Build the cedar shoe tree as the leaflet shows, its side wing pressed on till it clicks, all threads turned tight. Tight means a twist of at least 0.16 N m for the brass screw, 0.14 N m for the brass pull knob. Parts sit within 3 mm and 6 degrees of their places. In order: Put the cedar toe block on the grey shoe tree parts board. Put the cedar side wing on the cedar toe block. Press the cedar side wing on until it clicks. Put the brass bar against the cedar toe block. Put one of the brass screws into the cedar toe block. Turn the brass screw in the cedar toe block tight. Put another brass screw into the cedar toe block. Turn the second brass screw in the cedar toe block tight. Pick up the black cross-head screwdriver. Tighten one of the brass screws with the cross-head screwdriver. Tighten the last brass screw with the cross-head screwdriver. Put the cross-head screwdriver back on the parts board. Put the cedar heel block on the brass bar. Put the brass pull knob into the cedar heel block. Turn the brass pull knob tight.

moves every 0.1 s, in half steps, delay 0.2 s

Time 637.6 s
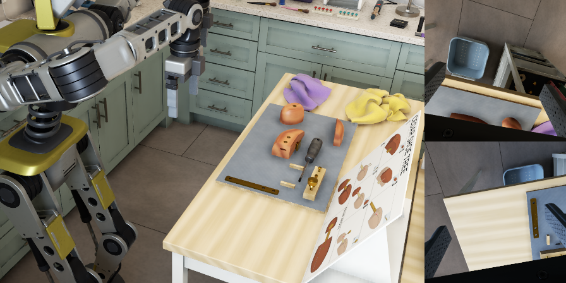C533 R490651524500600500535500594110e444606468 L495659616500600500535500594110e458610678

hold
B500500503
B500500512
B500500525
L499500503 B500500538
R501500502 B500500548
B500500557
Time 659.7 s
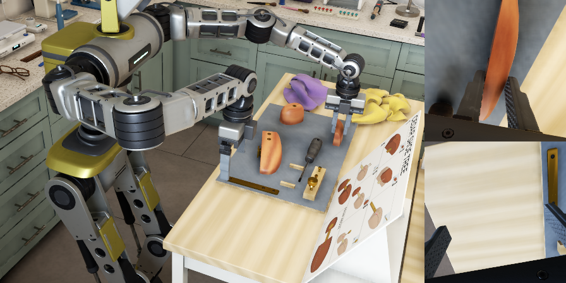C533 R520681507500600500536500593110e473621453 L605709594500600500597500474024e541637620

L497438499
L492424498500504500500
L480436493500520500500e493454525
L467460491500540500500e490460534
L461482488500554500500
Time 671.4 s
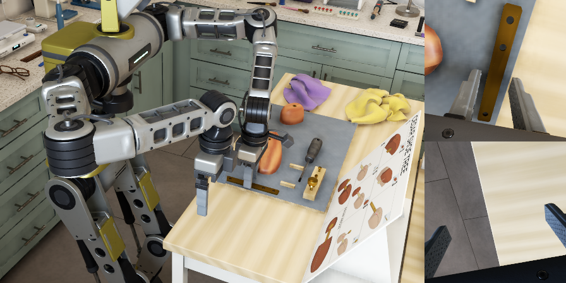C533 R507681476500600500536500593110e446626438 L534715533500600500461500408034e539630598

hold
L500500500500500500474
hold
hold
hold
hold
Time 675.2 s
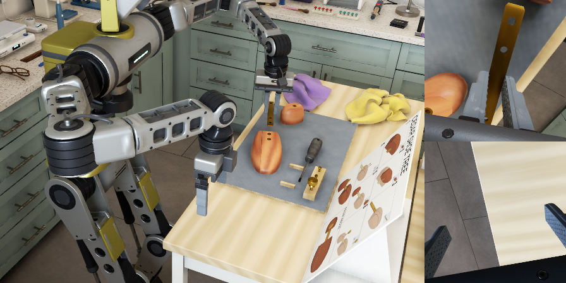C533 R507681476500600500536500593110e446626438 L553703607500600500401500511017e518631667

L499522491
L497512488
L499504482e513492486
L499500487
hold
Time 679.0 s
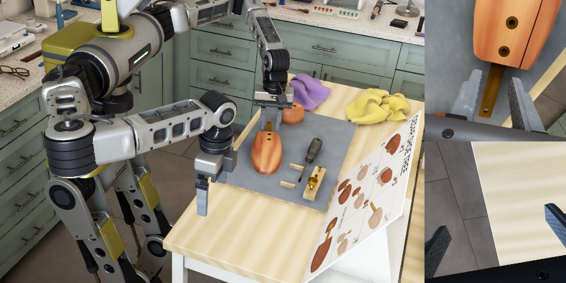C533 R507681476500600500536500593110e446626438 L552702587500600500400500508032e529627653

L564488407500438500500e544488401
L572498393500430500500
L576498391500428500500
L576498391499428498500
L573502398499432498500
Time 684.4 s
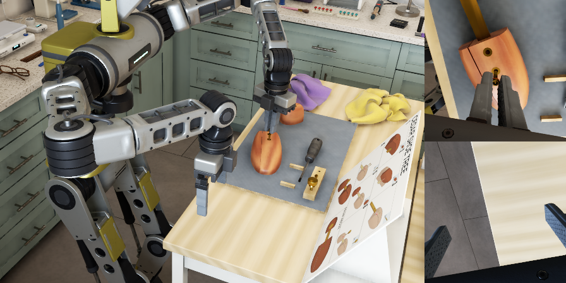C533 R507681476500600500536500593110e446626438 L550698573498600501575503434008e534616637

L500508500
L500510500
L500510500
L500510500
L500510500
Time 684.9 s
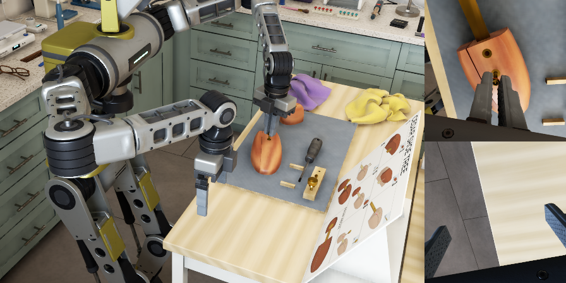C533 R507681476500600500536500593110e446626438 L549700572497600501575503434008e535617636

L500510500
L500510500
L500510500
L500510500
hold
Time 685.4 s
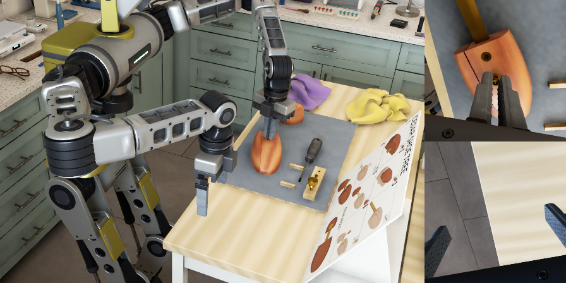C533 R507681476500600500536500593110e446626438 L549703572498600501575503434008e535619636

hold
hold
hold
L500502500500500500508
hold
hold
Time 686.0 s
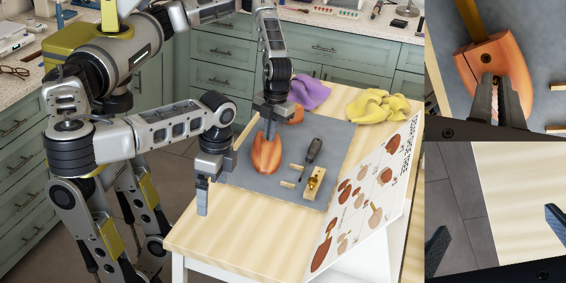C533 R507681476500600500536500593110e446626438 L549704572498600501575503434015e536619636

hold
hold
L502498499499500498500
L502496499497500495491
L500496500
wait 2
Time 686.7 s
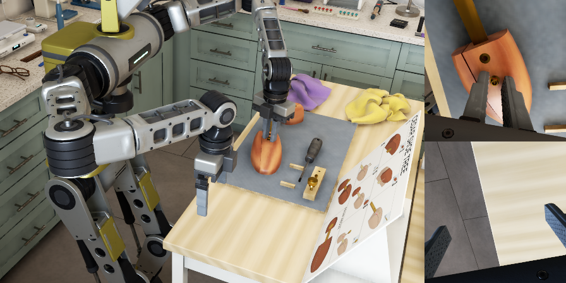C533 R507681476500600500536500593110e446626438 L550704572500600500575500434008e535619636

hold
hold
L500500500
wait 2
L500500500500526500500
L500500500500558500500
L500500500500584500500e500500500
L500500500500600500500
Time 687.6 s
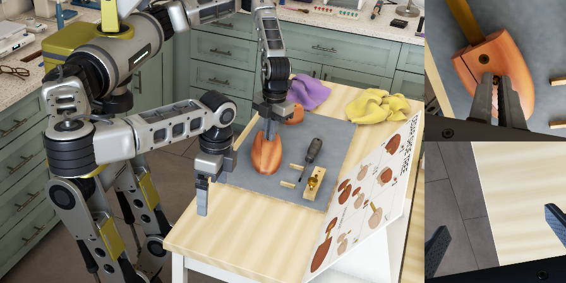C533 R507681476500600500536500593110e446626438 L550704572500600500560500420008e535619637

L500500500500608500500
L500500500498610501500
L500500500498612501500
L500500500499612498500e500502500
L500500500499610498500
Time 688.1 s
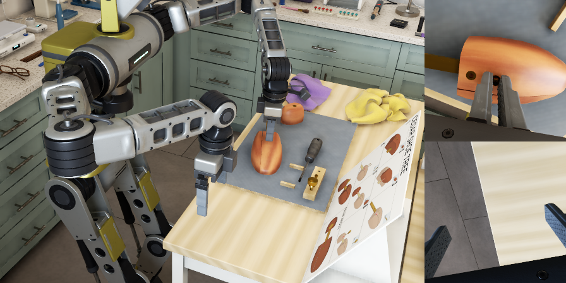C533 R507681476500600500536500593110e446626438 L550704572499600500476500403008e535621637

L500500500500610500500
L500500500500610500500
L500500500500610500500e500500500
L500500500500610500500
L500500500500610500500
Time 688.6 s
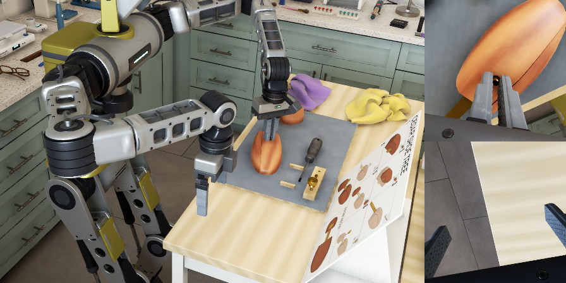C533 R507681476500600500536500593110e446626438 L550704572500600500402500482008e535622638

L500500500498612501500
L499500498500612500500
L500500500500610500500e500500500
L500500500500610500500
L500500500500610500500
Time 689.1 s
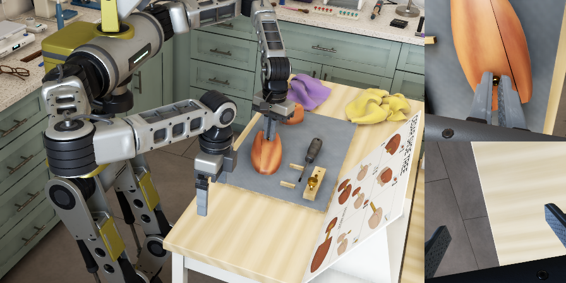C533 R507681476500600500536500593110e446626438 L550704572500600500435500576008e536624639

L500500500500610500500
L500500500500610500500e500500500
L500500500500610500500
L500500500500610500500
L500500500500608500500
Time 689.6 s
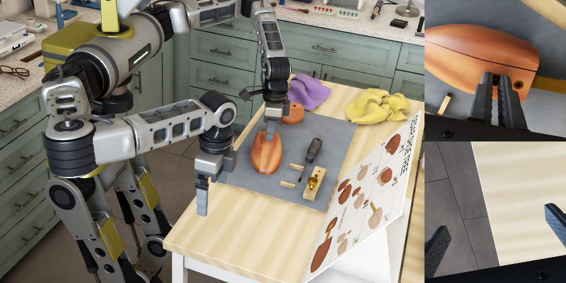C533 R507681476500600500536500593110e446626438 L550704572500600500532500595008e536625639

L500500500500590500500e500498500
L500498500500568500500
L500498500500544500500
L500498500500524500508
L500498500500510500500
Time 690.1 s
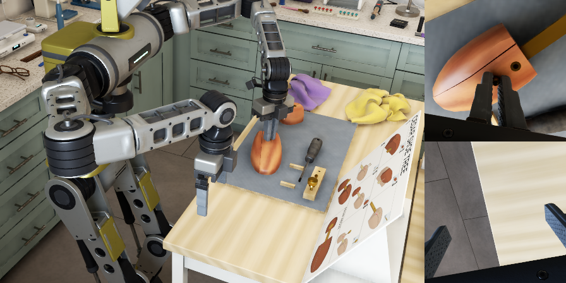C533 R507681476500600500536500593110e446626438 L550704572500600500588500548008e536625639

L500500500500498500500
L500500500500470500500
L500500500500440500500
L498500501500414500500e499492498
L498502501500394500500
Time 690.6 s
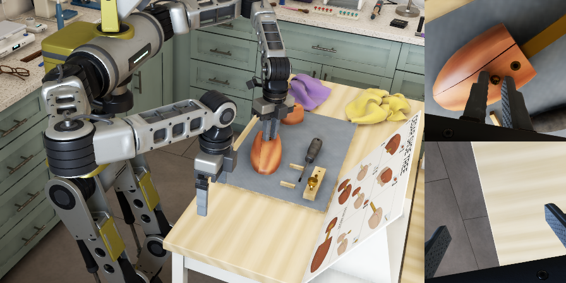C533 R507681476500600500536500593110e446626438 L550703572500600500578500563016e536625639

L500500500500386500500
L500500500500384500500
L500500500500382500500e501496497
L500500500500382500500
L502500499500384500500
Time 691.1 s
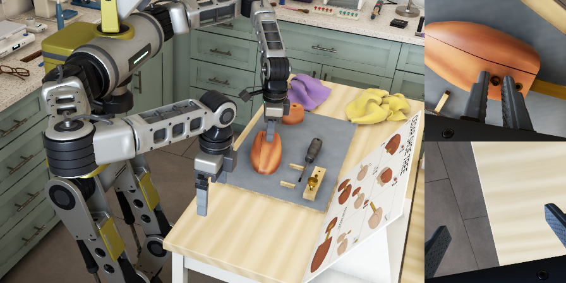C533 R507681476500600500536500593110e446626438 L549704572500600500484500599016e536624639

L500502500500384500500e499494498
L500500500500384500500
L500498500500384500500
L500500500500384500500e499490498
L500502500500382500500
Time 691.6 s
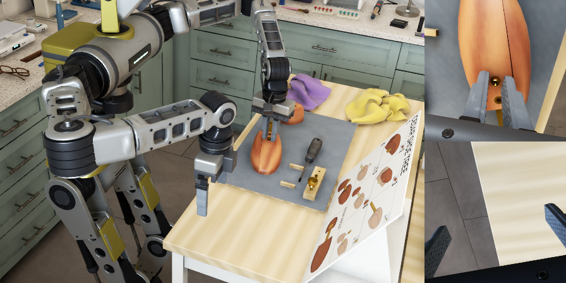C533 R507681476500600500536500593110e446626438 L550704572500600500405500531016e536623638

L500500500500382500500
L500500500500384500500
L500500500500384500500e500490496
L500500500500384500500
L500498500500384500500
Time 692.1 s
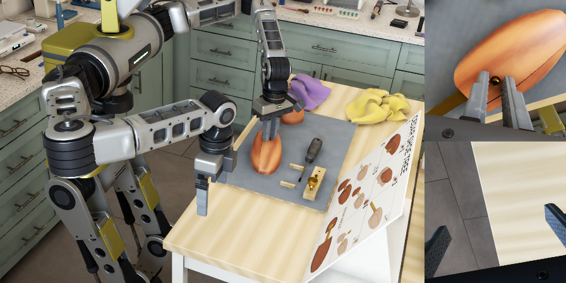C533 R507681476500600500536500593110e446626438 L550704572500600500422500438016e535622638

L500500500500384500500
L500500500500382500500e500492496
L500500500500386500500
L500500500500406500500
L500500500500428500500
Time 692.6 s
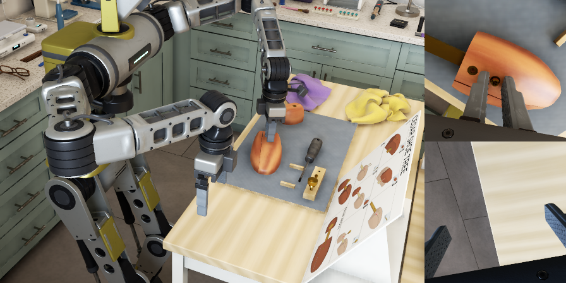C533 R507681476500600500536500593110e446626438 L550704572500600500520500402016e535620637

L500500500500454500500
L500500500501474502491
hold
L500500500500498500500
hold
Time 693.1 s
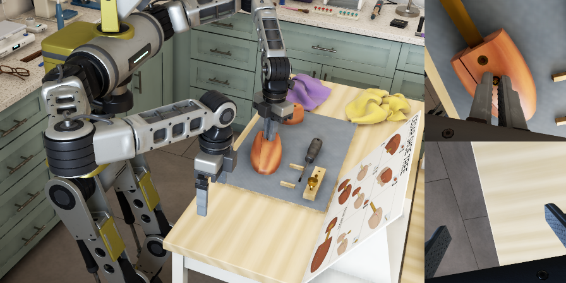C533 R507681476500600500536500593110e446626438 L550704572499600500565501424008e535620637

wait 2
L500500500500530500500e500494496
L500502500500562500500
L500502500500588500500
L500502500500606500500
L500502500500614500500
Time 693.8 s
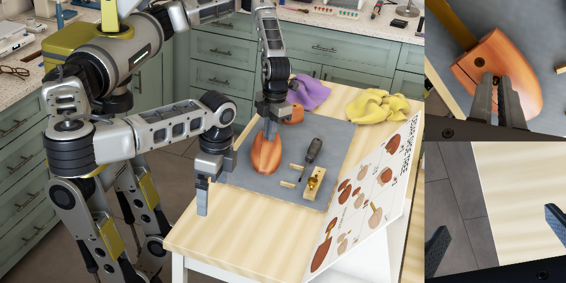C533 R507681476500600500536500593110e446626438 L550704572500600500538500408008e535620637

L500502500498616501500e499502503
L500502500498618501500
L500502500499618498500
L500502500499616498500
L500502500500616500500
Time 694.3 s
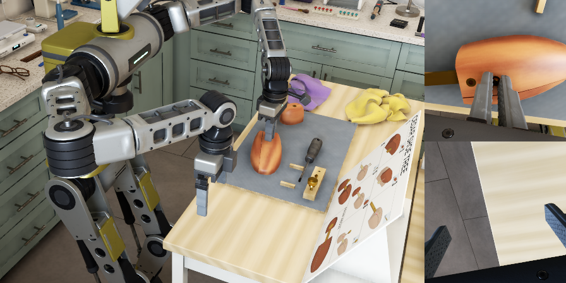C533 R507681476500600500536500593110e446626438 L550704572500600500437500423008e535621638

L500502500500616500500e501500497
L500502500500616500500
L500502500500618500500
L500502500500618500500
L500502500500616500500
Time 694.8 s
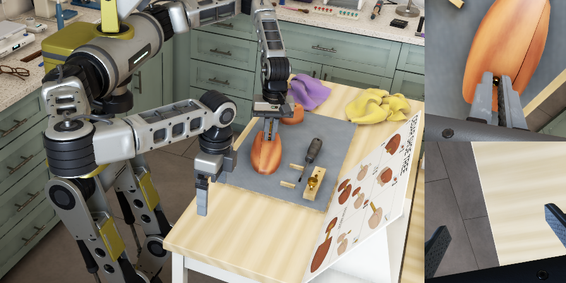C533 R507681476500600500536500593110e446626438 L550704572500600500402500521008e536623638

L500502500500616500500e500502500
L500502500500616500500
L500502500500616500500
L500502500500618500500e501506502
L500502500500618500500
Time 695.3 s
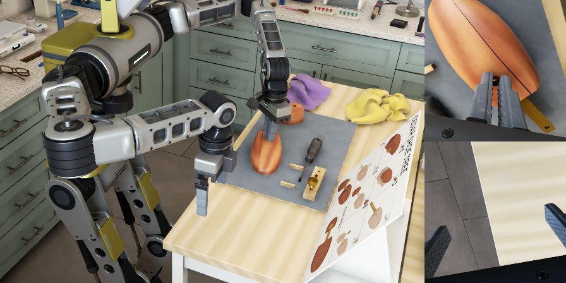C533 R507681476500600500536500593110e446626438 L549704572500600500474500597008e536625639

L500502500500616500500e500500500
L500502500500612500500
L500500500500594500500
L500500500500572500500
L500500500500546500500
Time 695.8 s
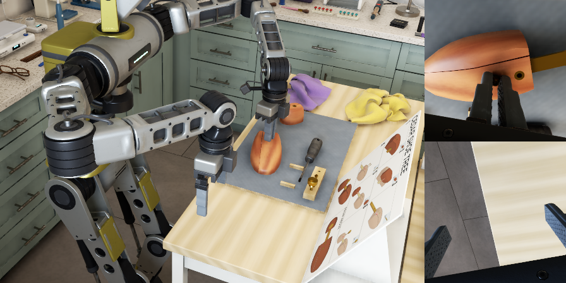C533 R507681476500600500536500593110e446626438 L549704572500600500572500569008e536625639

L500500500500526500508
L500500500500512500500
hold
hold
L502500499500494500500
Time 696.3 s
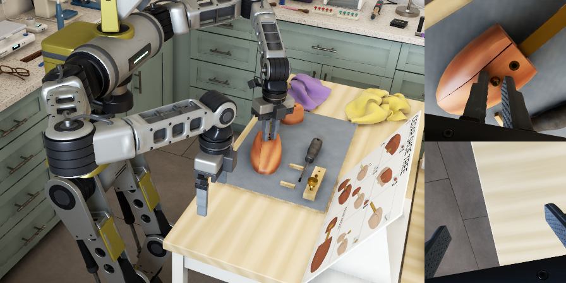C533 R507681476500600500536500593110e446626438 L549704572500600500590500543016e536626639

L500500500500470500500
L500500500500442500500e500490496
L500500500500414500500
L499498498500394500500
L500500500500384500500
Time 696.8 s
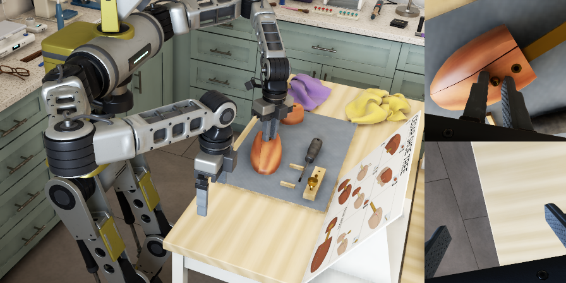C533 R507681476500600500536500593110e446626438 L550704572500600500573500569016e536625639

L500500500500382500500e501498497
L500500500500384500500
L500498500500384500500e499490498
L500500500500384500500
L500500500500384500500
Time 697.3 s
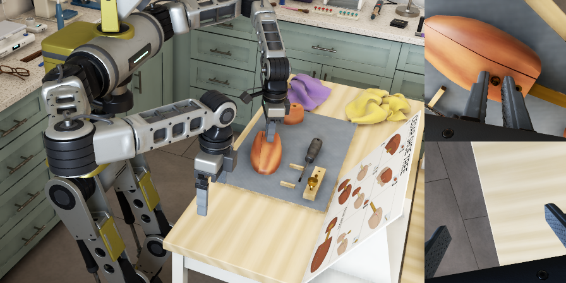C533 R507681476500600500536500593110e446626438 L549704572500600500474500597016e536624638

L500500500500382500500
L500500500500382500500e499490498
L500500500500384500500
L500500500500384500500
L500500500500384500500
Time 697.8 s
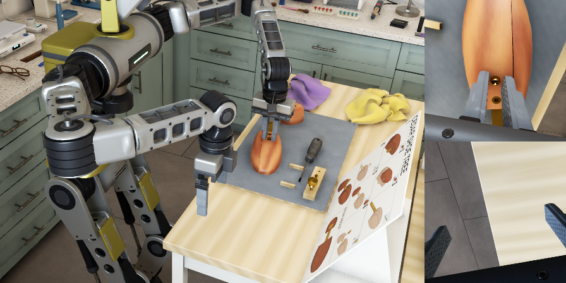C533 R507681476500600500536500593110e446626438 L550704572500600500402500520016e536622638

L500500500500384500500e499492498
L500500500500384500500
L500500500500382500500
L500500500500382500500e500492496
L500500500500384500500
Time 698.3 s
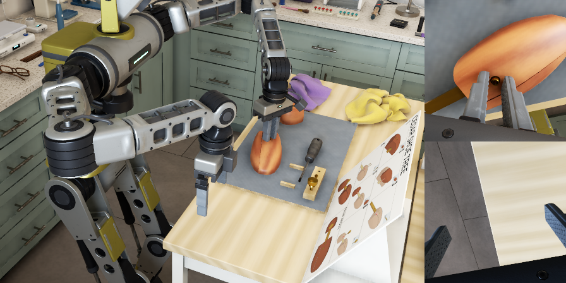C533 R507681476500600500536500593110e446626438 L549704572499600500437500422016e535621638

L500500500500384500500
L500500500500388500500
L500500500500406500500e500492493
L500500500501428502500
L500500500501454502500
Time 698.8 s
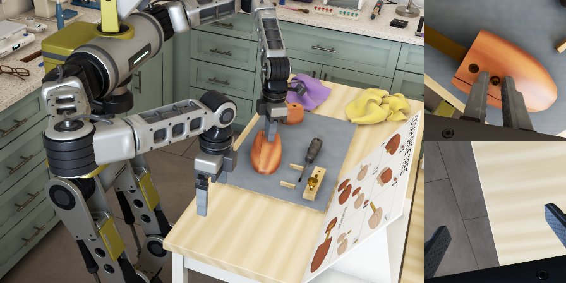C533 R507681476500600500536500593110e446626438 L550704572500600500538500407016e535619637

L500500500500474500491
hold
hold
L500500500500500500500
hold
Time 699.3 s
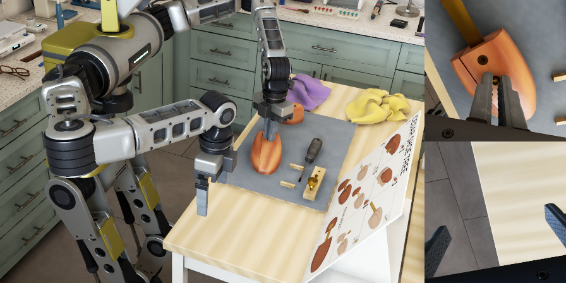C533 R507681476500600500536500593110e446626438 L550704572500600500564500424008e535619637

hold
L500500500500528500500
L500500500500562500500
L500502500500590500500e500502500
L500502500500606500500
L500502500499614498500
L500502500499616498500
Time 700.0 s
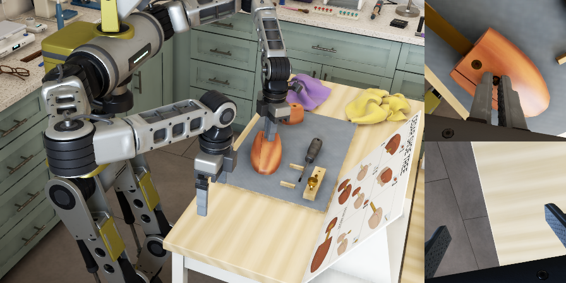C533 R507681476500600500536500593110e446626438 L550704572499600500519500402008e535620637

L500502500500616500500e502506499
L500502500500616500500
L500502500500618500500
L500502500500618500500e500502500
L500502500500616500500
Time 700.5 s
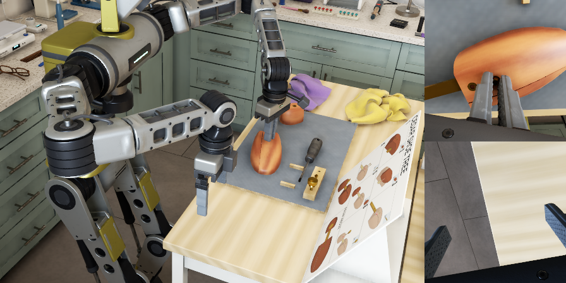C533 R507681476500600500536500593110e446626438 L550704572500600500421500438008e536622638

L500502500500616500500
L500502500498616501500
L500502500498616501500e500502500
L500502500500616500500
L500502500500618500500
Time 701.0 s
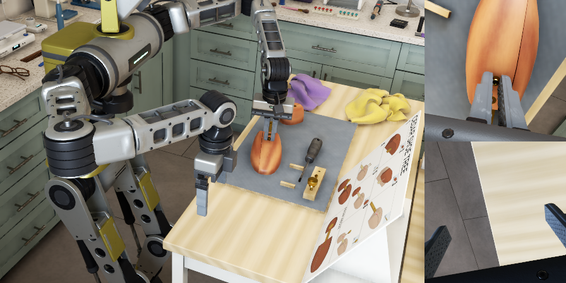C533 R507681476500600500536500593110e446626438 L550704572500600500409500542008e535623638

L500502500500618500500
L500502500500616500500e501504502
L500502500500616500500
L500502500500616500500
L500500500500616500500e500502500
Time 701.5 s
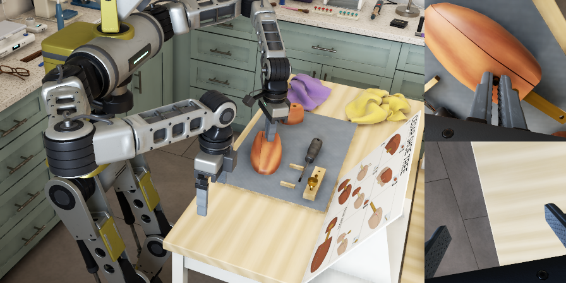C533 R507681476500600500536500593110e446626438 L550704572500600500485500599008e536624639

L500500500500614500500
L500500500500596500500
L500500500500572500500
L500500500500546500500
L500500500500524500508
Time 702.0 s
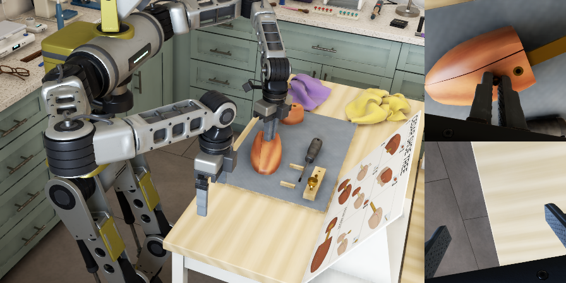C533 R507681476500600500536500593110e446626438 L550704572500600500581500558008e536626639

L500500500500510500500
L500500500500498500500
L500498500500472500500e499490498
L500498500500442500500
L499500498500412500500
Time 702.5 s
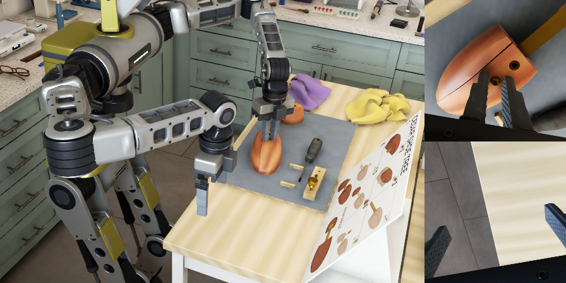C533 R507681476500600500536500593110e446626438 L550704572500600500588500547016e536625639

L500500500500392500500
L500500500500386500500e500496500
L500500500500384500500
L500500500500382500500e499492498
L500500500500382500500
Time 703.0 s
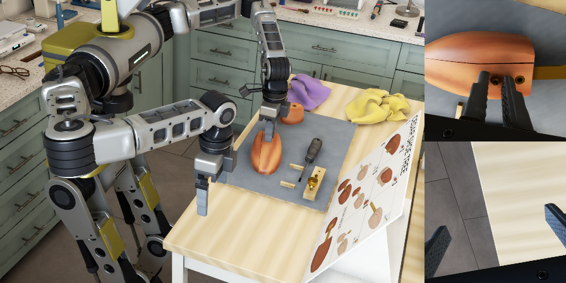C533 R507681476500600500536500593110e446625438 L549704572500600500517500598016e536625639

L500498500500384500500
L500500500500384500500e500496500
L500500500500384500500
L500500500500384500500e499490498
L500500500500384500500
